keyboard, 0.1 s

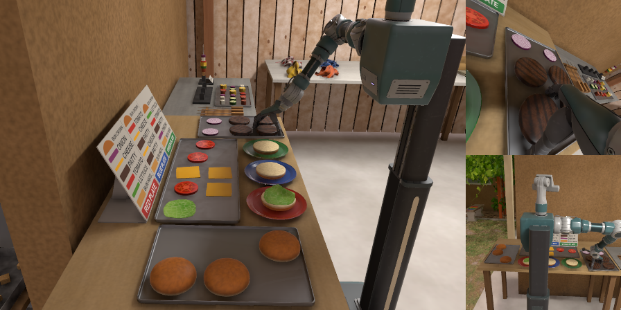R 169 627 1571, -1 100 2, -81 -2 58, 96, tips 15 -20 119, 21 113 120, 4 114 121, -12 114 117, -28 111 97. Base. Camera 639, 1 43 90, 100 -2 0

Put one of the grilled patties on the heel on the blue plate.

> thumb -1 3 2 index 0 -3 2 middle 0 -2 2 ring 0 -2 2 little 0 -5 3
